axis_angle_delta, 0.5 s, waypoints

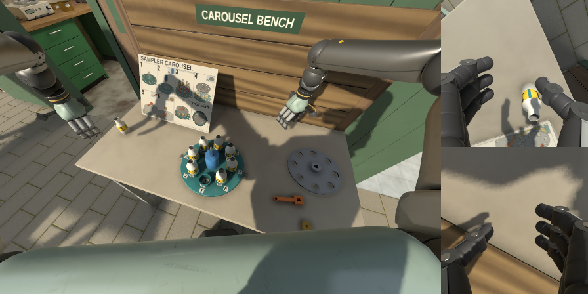R 625 -366 79, 1 1 -100, -36 93 0, 54, tips 0 -36 145, 23 34 147, 0 35 147, -23 35 147. L 588 520 121, -1 0 -100, 84 54 -1, 54, tips 0 36 145, 23 -34 147, 0 -35 147, -23 -35 146. Base. Camera 129 -3 587, 58 -3 -81, -6 -100 0

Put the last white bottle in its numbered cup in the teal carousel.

right position: 0.0 0.0 0.0; rotation: 0.86 0.50 -0.08 0.1; gripper: 5.5; thumb: 0.0 0.1 0.0; index: 0.0 0.0 0.0; middle: 0.0 0.0 0.0; ring: 0.0 0.0 0.0
left position: 0.9 2.8 -0.4; rotation: 0.68 -0.73 -0.01 0.6; thumb: 0.0 0.1 0.1; index: 0.0 0.0 0.0; middle: 0.0 0.0 0.0; ring: 0.0 0.0 0.0
base: 0.0 0.0 0.0
